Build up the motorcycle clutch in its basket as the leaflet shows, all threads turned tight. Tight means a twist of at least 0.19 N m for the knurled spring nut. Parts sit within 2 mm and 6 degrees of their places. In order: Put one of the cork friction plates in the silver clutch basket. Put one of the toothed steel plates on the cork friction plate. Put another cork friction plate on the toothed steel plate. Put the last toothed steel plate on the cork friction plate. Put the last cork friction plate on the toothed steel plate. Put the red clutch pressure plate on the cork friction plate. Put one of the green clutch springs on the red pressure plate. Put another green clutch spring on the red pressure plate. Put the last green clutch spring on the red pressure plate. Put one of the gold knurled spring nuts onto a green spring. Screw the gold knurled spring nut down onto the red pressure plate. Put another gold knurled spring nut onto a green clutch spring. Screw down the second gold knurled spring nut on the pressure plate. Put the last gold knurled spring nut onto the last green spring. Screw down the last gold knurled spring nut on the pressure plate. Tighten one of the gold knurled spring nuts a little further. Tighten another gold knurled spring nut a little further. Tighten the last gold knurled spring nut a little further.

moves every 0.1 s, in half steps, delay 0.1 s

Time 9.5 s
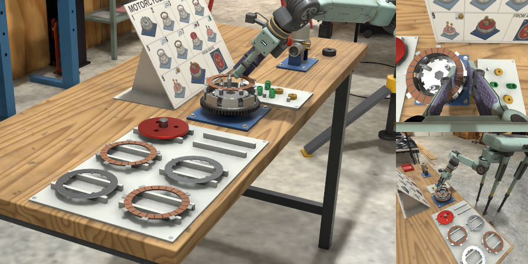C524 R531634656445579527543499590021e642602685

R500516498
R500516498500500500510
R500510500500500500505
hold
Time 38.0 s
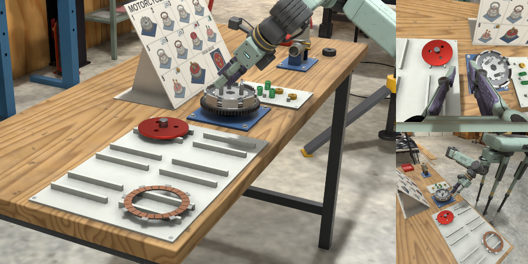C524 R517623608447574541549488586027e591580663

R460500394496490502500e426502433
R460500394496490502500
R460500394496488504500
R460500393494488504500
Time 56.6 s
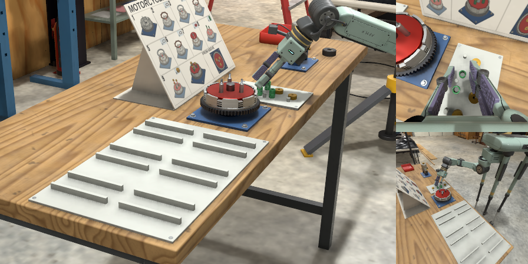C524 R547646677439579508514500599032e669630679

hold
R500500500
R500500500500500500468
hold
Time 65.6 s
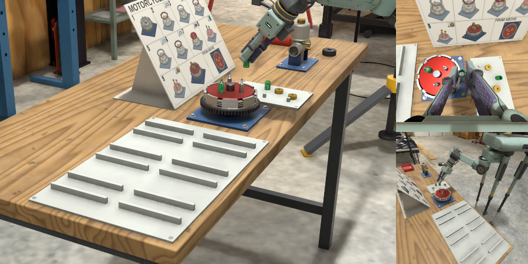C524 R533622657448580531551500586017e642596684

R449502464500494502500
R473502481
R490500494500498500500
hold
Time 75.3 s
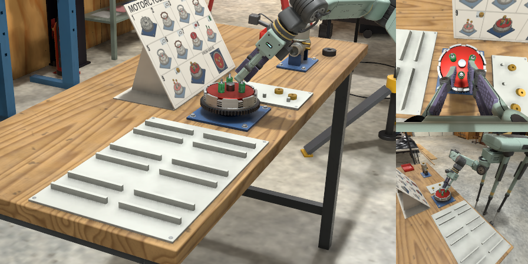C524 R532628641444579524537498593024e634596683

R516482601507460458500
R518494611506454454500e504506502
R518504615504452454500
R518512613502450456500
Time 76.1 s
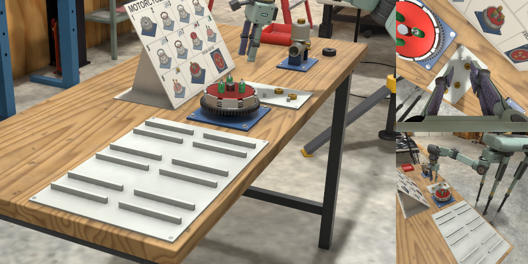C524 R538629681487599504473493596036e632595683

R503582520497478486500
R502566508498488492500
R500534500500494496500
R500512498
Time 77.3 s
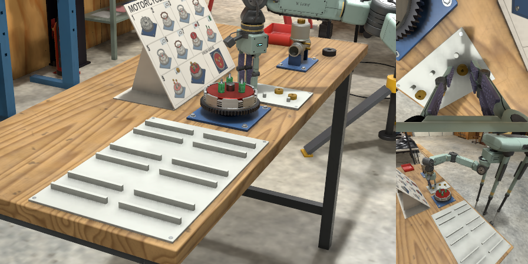C524 R540652687500600500454500589036e629603684

hold
R500500500500500500464
hold
hold
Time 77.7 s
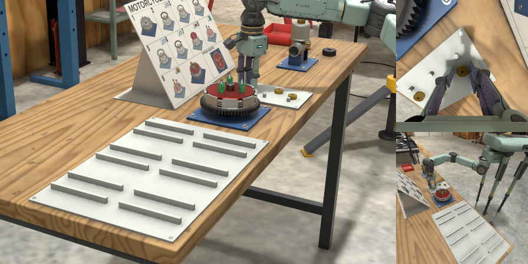C524 R540653687500600500454500589035e629603684

hold
hold
hold
hold
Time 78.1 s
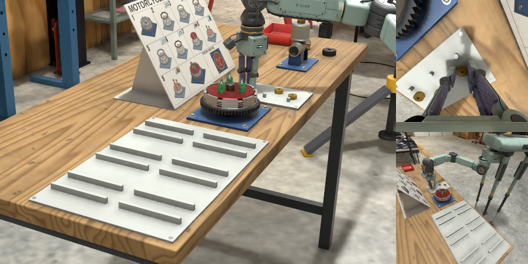C524 R540653687500600500454500589023e629603684

hold
R500476500
R500450500
R498424498500496500500
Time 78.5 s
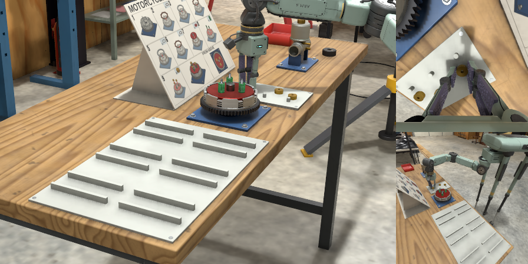C524 R540652687500600500454500589023e629603684

R496412492500488500500e493438486
R489412478500462500500e485432481
R481418461500434500500
R474442447500414500500
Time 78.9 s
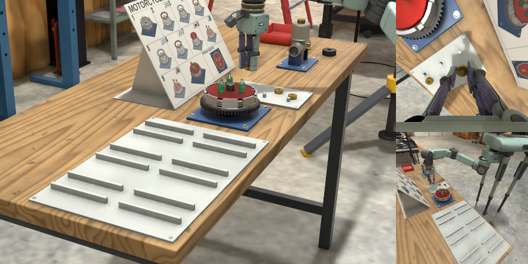C524 R539635685500600500444500583023e627591681

R472468443500404500500
R472488441500400500500
R472496439500400500500e470492491
R472500439500398500500e470486489
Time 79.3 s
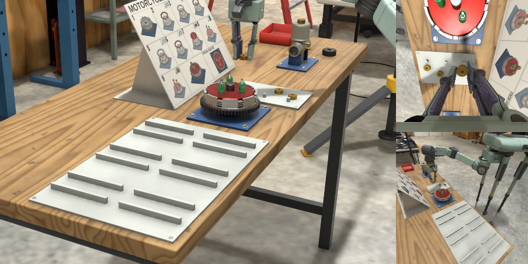C524 R533626673500600500405500531023e620589680

R472500439500398500500
R472502439500396500500
R472504441500398500500e460512491
R472502441500400500500e467490485
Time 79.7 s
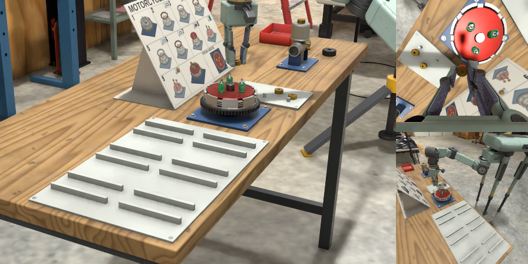C524 R528626661500600500409500459023e613589678

R472502439500398500500e463490483
R472500439500398500500e459502485
R472502441498400500500e453514484
R474502447498412500500
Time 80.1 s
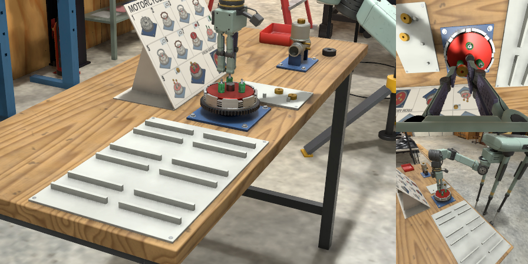C524 R522627648500600501459500409023e605588674

R480502455500424500500
R489500474500454500500
R496500492500482500500
hold
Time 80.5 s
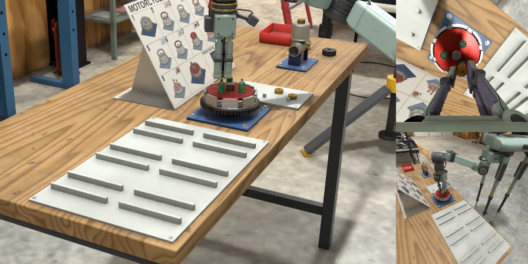C524 R518627639500600500509500400023e598590672

hold
R500504500500486500500
R498510500500474500500
R498512502500478500500
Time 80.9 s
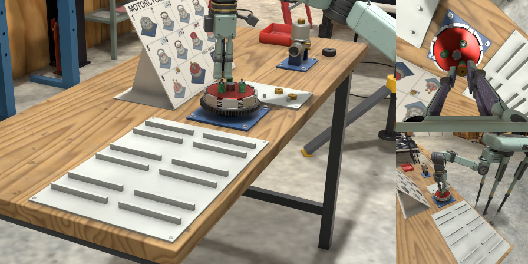C524 R518627639500600500514500401023e598591672

R500512500
R500512500
R500514500
R500508500
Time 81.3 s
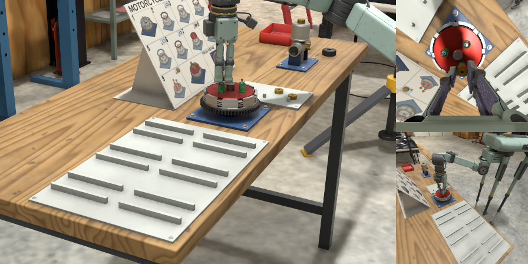C524 R518630639500600500524500403023e598593672

hold
hold
R498502502500546500500
R498502502500592500500
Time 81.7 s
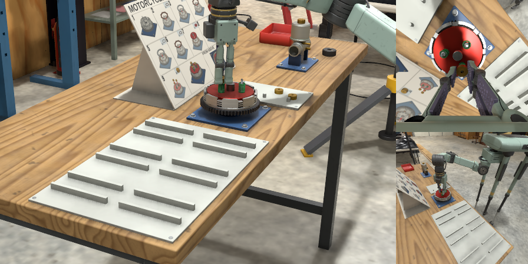C524 R518631639500600500523500403023e598593672

R498502502500618502500
R498502502502618502500
R498502502500616500500
R498502502500618500500
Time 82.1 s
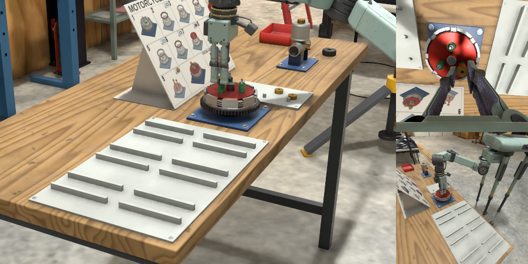C524 R518631639500600500454500411023e600589672

R498502502502620500500
R498502502502618500500
R500502502502618500500
R500502502500620500500
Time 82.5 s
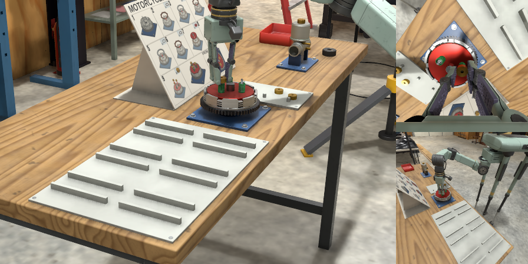C524 R518631639500600500404500473023e601584671

R500502502500618500500e504490498
R500502502502618500500
R500502502502618500500e500502500
R500502502502616500500e498506502
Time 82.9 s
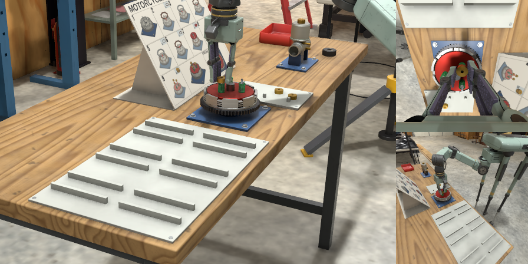C524 R518631639500600500416500554023e602581670

R500502502500620500500
R500502500500618500500e500500500
R500502500500616500500
R500502500500618500500e498502500
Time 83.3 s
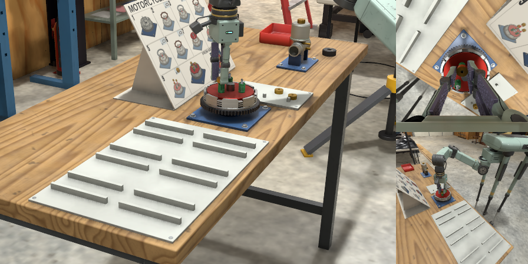C524 R518631639500600500482500598023e602581670

R500502502500618500500e498504502
R498502502500616500500
R498502500500618500500e498502500
R498502500500616500500e498502500
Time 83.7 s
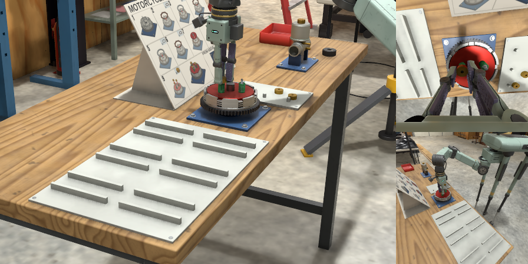C524 R518631639500600500561500580023e602580670

R498502500500616500500e496508502
R498502500500618500500e498502500
R498502500500618500500
R498502502500618500500e498500500
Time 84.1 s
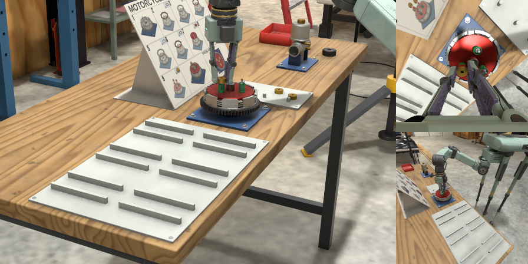C524 R518631639500600500600500510023e602581670

R498502502500614500500
R498502502500608500500e500492496
R498502500500572500500
R498502500500528500500
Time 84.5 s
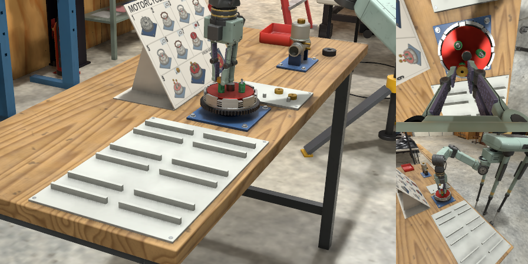C524 R518631639500600500575500434023e602579669

hold
hold
R498502500500500500510
R498502500500500500507
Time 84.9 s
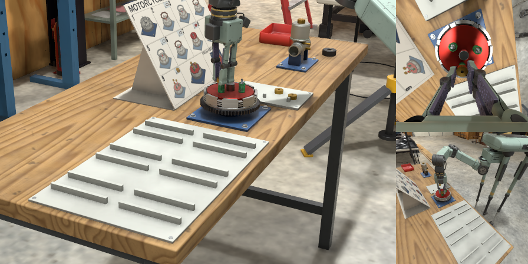C524 R518631639500600500566500425023e602579669

hold
hold
R500500500500492500500
R500500500500454500500
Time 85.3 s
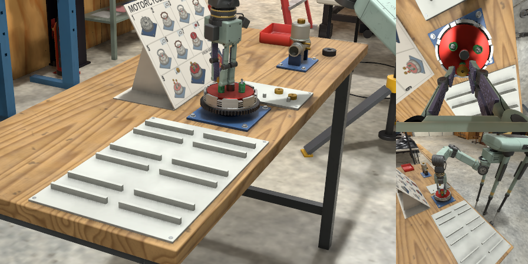C524 R517631639500600500567500425030e602579669

R500500500500412500500
R502500500500388500500
R502498500500386500500
R500498500500384500500
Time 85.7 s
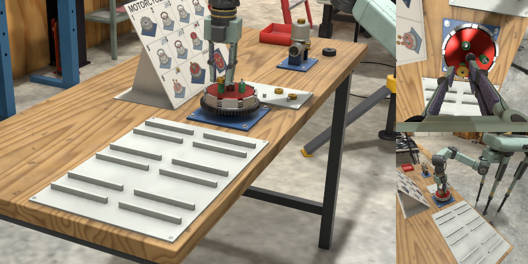C524 R518631639500600500597500477030e602582670

R500498500500384500500
R500500500500384500500
R500500500500382500500e490532506
R500502500500382500500
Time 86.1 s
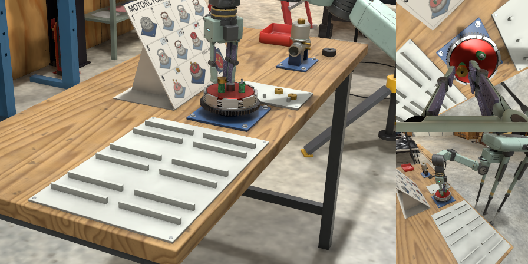C524 R518631639500600500583500555030e600587672

R500502500500384500500e500500500
R500500500500386500500
R502498500500384500500
R500500500500386500500e502496500
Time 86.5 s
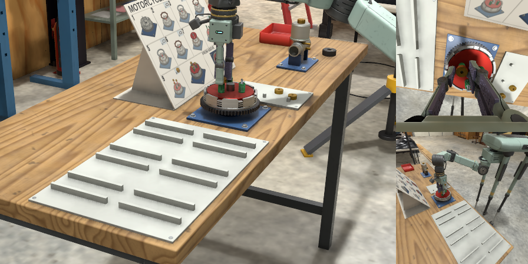C524 R518631639500600500516500599030e599590672

R500500500500386500500
R500498500500386500500
R500502500500386500500e500500500
R500502502500384500500e504488498
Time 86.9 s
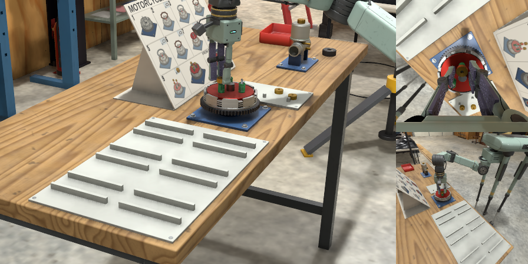C524 R518631639500600500438500579030e599591672

R500500500500386500500
R500498500500384500500e500500500
R500500500500386500500e500494498
R500500500500386500500
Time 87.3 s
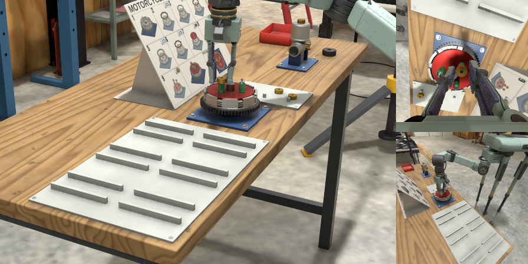C524 R518631639500600500400500509030e599590672

R500500500500384500500e498508502
R500500500500382500500e500492498
R500500500500384500500
R500500500500386500500
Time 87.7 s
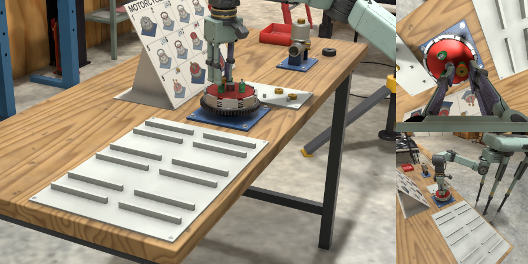C524 R518631639500600500426500433030e599590672

R500502500500386500500e502498500
R500500500500386500500e504488498
R500498500500394500500
R500500500500432500500
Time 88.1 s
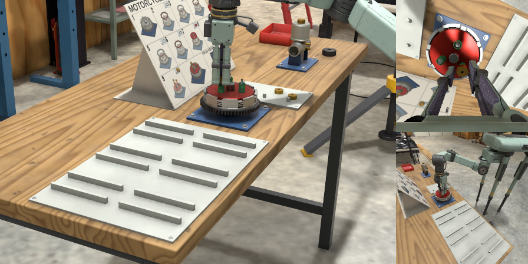C524 R518631639500600500498500400030e600590672

R500502500500472500500
hold
R500500500500500500470
hold
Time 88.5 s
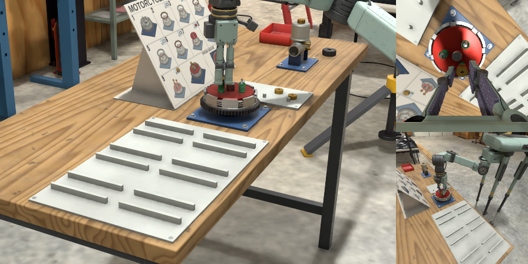C524 R518631639500600500519500402030e599591672

hold
hold
hold
hold
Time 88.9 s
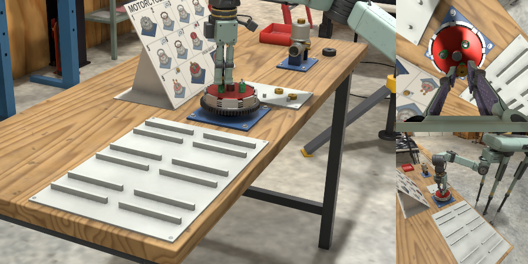C524 R518631639500600500519500402023e599591672

R500500500500508500500
R500500500500546500500
R500500500500588500500
R500500500500610500500
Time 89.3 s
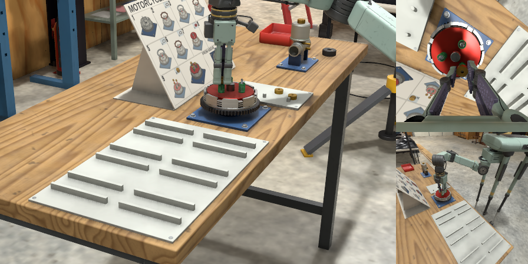C524 R518631639500600500498500400023e599590672

R500500500500616500500
R500500500500616500500
R500500500500616500500
R500500500500618500500
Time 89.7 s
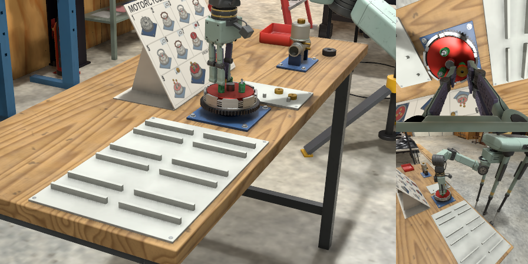C524 R518631639500600500426500433023e601586671

R498500500500618500500
R498500500500618500500e500490496
R498500500500618500500
R498500500500618500500e498502500
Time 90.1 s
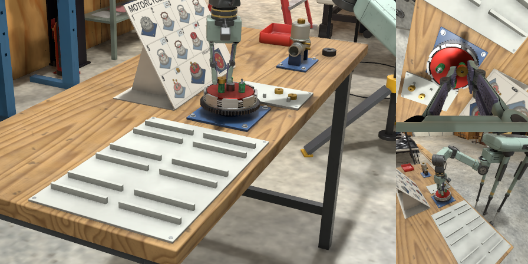C524 R518631639500600500400500510023e602581670

R498500500500616500500e498504500
R498500500500616500500e500500500
R498500500500618500500e498504502
R498500502500616500500
